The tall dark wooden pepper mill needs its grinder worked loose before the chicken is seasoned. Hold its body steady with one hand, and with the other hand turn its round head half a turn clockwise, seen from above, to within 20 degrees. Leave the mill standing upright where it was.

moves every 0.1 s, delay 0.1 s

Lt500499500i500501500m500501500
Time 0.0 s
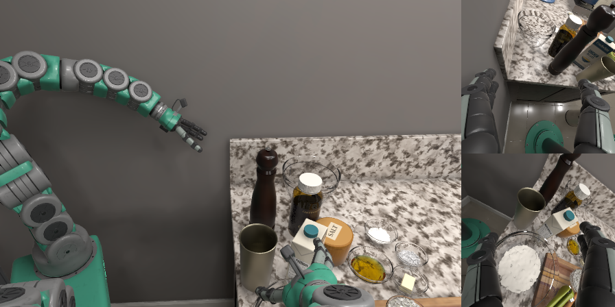C533 R530630346494560579582458538126t500425646i512574647m488574647e474578274 L475630469579561488502477403126t500575645i512426647m488426647e363568458

R500498504499497496500t500506500i500494500m500494500 L501501498501501500500t500494500i500506500m500506500
R499494511499493491500t500512500i500489500m500489500 L504503494502502500500t500488500i500512500m500512500
R498487524498488484500t500511500i500489500m500489500 L510507487503503501500t500489500i500511500m500511500
R498480538496483478500t500509499i500490499m500490499 L516512479504504501500t500497501i500502501m500502501
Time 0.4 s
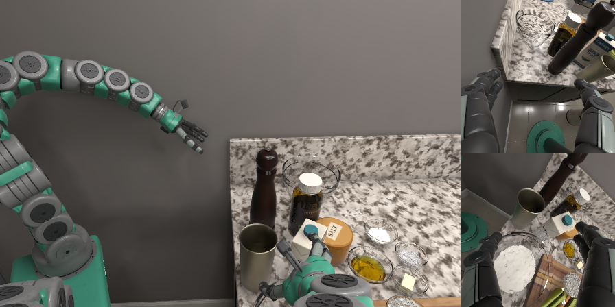C533 R530628349494562578575451545114t500434646i512565647m488565647e474577275 L476631468578561487500479402114t500566646i512435647m488435647e364568458

R497476547495480474500t500507500i500489500m500489500 L519515475504505501500t500487502i500510502m500510502
R497475550496479473500t500506500i500491500m500491500 L519516474504505501500t500500499i500503499m500503499
R497475550496478474500t500506500i500495500m500495500 L519516474505505501500t500501499i500501499m500501499
R497476550496477475500t500503500i500500499m500500499 L520515475505505500500t500501499i500499499m500499499
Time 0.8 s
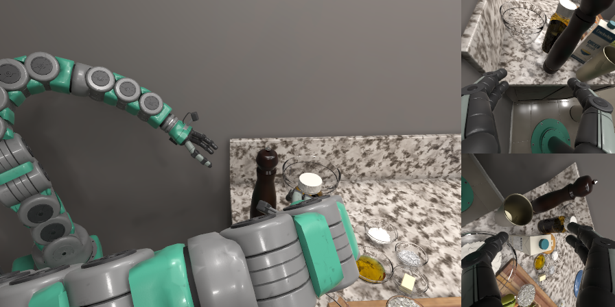C533 R529620366495569573541435564095t500442646i512554647m488554647e475569289 L483637458576563486495484401098t500558647i512442648m488442648e373568456

R497476550496476475500t500505501i500492500m500492500 L521515475504505500500t500484501i500511501m500511501
R497477550496476475500t500498500i500499500m500499500 L521516475504505500500t500499499i500500499m500500499
R497479551495476476500t500501499i500499500m500499500 L521517476504505501500t500504499i500497499m500497499
R498479551495476477500t500501499i500502500m500502500 L520517476504506501500
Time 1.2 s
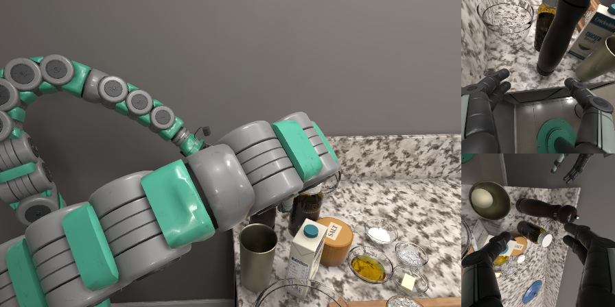C533 R527608390497576565485436575087t500445646i512550647m488550647e476561308 L493644446574566484486492401093t500555646i512445647m488445647e384568454

R498483553495475478500 L521518477504506500500
R498486553495474478500 L523518479504505500500
R498494544495477481500t500501500 L519515484504504500500
R500501529497483486500 L513512491503504500500
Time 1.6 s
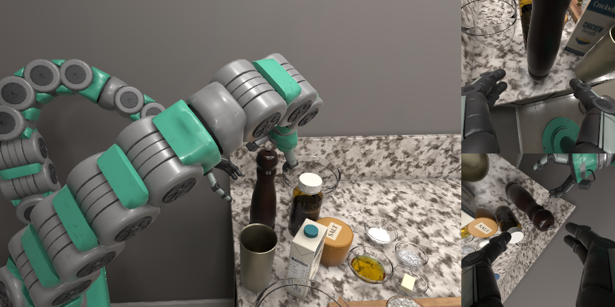C533 R526601413500582557439454565087t500447645i512551647m488551647e477556332 L502652437571568483478498402103t500561646i512441646m488441646e398570451

R500504515498489492500 L507507496
hold
hold
L500499501
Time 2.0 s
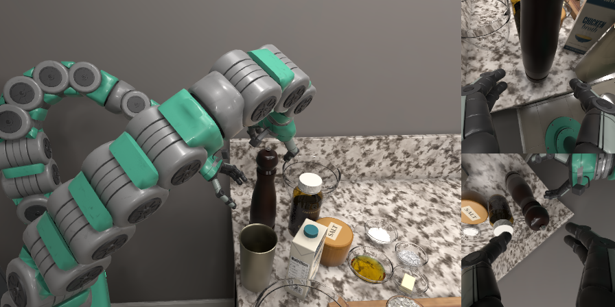C533 R526602418500583555427463557086t500447645i512551647m488551647e477557341 L505655435571568482476500403103t500561646i512441646m488441646e403571451

R500500500
hold
R500501501 L501501500
R500506503 L506506499500500499500
R501512506 L512512497500500498500
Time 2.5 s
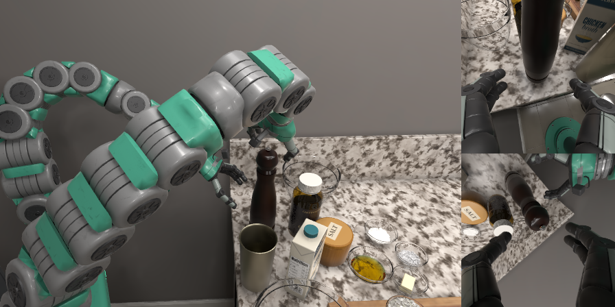C533 R526603418500583555427463557086t500447645i512551647m488551647e477557341 L505655435571568482476500403103t500561646i512441646m488441646e403572451

R501519510 L519518495500500497500
R501523514499500501500t500504500i500497500m500497500 L524522493499500496500t500495500i500504500m500504500
R500526515t500505500i500495500m500495500 L527525492499500495500i500503500m500503500
R500524514499500501500i500495500m500495500 L527523493499500495500t500488501i500508501m500508501
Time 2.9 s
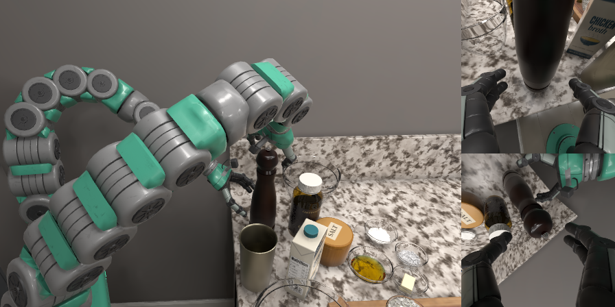C533 R526611423499584554427462557083t500449645i512550647m488550647e478559344 L514663433574565481475500403099t500558646i512442646m488442646e412578454

R500519512499500501500t500503500i500496500m500496500 L523519493499500495500t500499500i500502500m500502500
R500515510t500502500i500498500m500498500 L518515495499500495500t500495501i500506501m500506501
R499511506499500500500t500499500 L512509496499499495500t500504499i500502500m500502500
R499506503t500505500i500494500m500494500 L507505498t500499499i500504500m500504500
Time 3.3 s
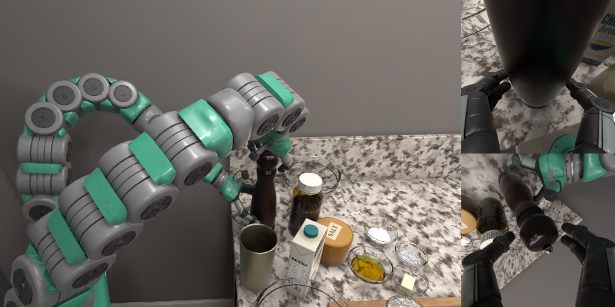C533 R526619428498585553427462558075t500453645i512545647m488545647e481562348 L524670430578559480475500403088t500553646i512447647m488447647e422588459

Rt500501500i500499500m500499500 L503503499500500498500t500498499i500504499m500504499
Rt500506500i500496500m500496500 L501502500t500496500i500504500m500504500
Rt500499500i500502500m500502500 L500501500500500500500t500496500
Rt500503500i500497500m500497500 Lt500495500i500505500m500505500
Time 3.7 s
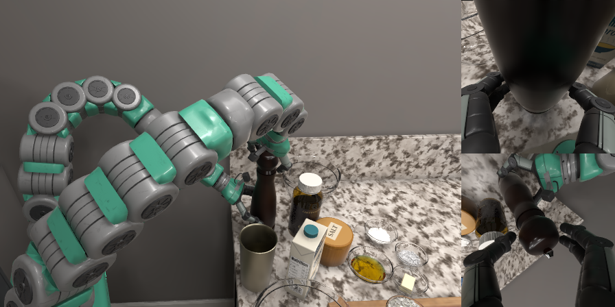C533 R526620429499585553427463558070t500455645i512542647m488542647e480562349 L525671430580557480475501403083t500551645i512451646m488451646e423592461

Rt500505500i500495500m500495500 Lt500489500i500509500m500510500
Rt500505500 Lt500481499i500515499m500515499
Rt500505500i500495500m500495500 Lt500481498i500515499m500516499
Rt500505500i500495500m500495500 Lt500479498i500517499m500518499
Rt500505500i500495500m500495500
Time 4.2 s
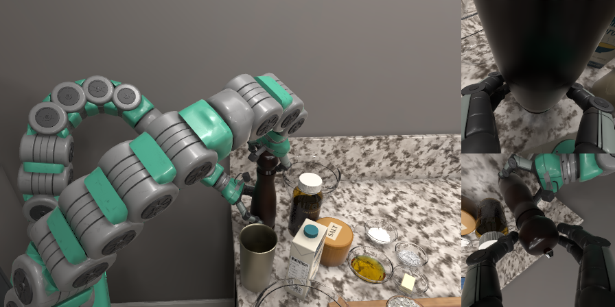C533 R526620429499585553427463558058t500462645i512537647m488537647e480562349 L525671430579557480476500403076t500547646i512454647m488454647e423592461

Rt500505500i500495500m500495500
Rt500505499i500497499m500497499
Rt500512497i500491498m500491498
Rt500520495i500485497m500485497
R500500500t500520495i500485497m500485497
Rt500521495i500483497m500483497
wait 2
R500500500499503501500i500484497m500484497
R500500500498508503500
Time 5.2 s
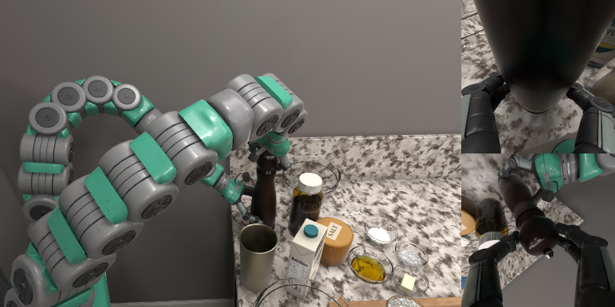C533 R526620429499585553428463558052t500465645i512534646m488534646e481562349 L525671430579558480476501403076t500547646i512455647m488454647e423592461

R499500500496514504500
R499500501495521506500
R499500501495527507500
R499499501495530508500
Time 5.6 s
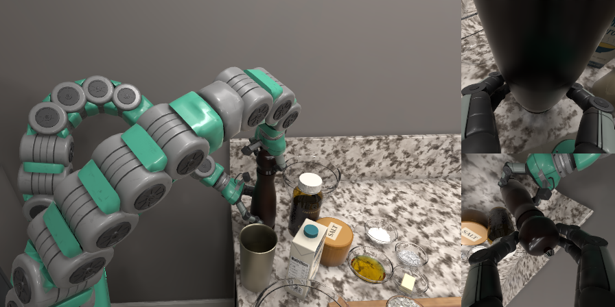C533 R526620429505588547447462576052t500465645i512534646m488534646e477560352 L525671430579558480475501403076t500547646i512455647m488454647e423592461

R499499501497532509500
R499500501498533508500
R500500500499533508500
R500500500500533508500
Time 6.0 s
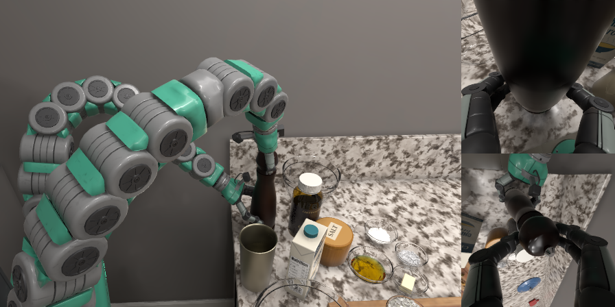C533 R526620429515591538493463593052t500465645i512534647m488534646e470557358 L525671430579558480475501403076t500547646i512455647m488454647e423592461

R499500501501533508500
R499500501502533507500
R499500500503533506500
R499500500504533506500
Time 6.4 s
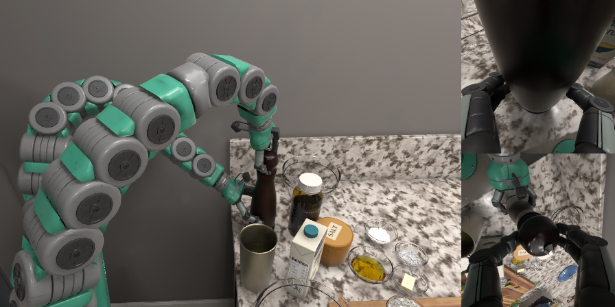C533 R525620429521593531535463586052t500465645i512534647m488534646e465556363 L525671430579558480475501403076t500547646i512455647m488454647e423592461

R499500501505533505500
R499500501505533505500
R499500501505534504500
R499500501506534503500
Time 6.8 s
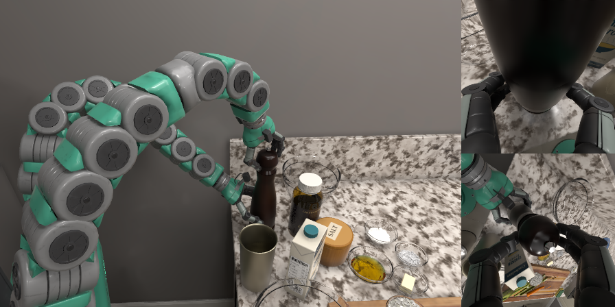C533 R525620429529593524577463551051t500465645i512534647m488534646e459556368 L525671430579558480475501403076t500547646i512455647m488454647e423592461

R499500500507533502500
R499500500508533502500
R500500501508533501500
R500500501509533500500
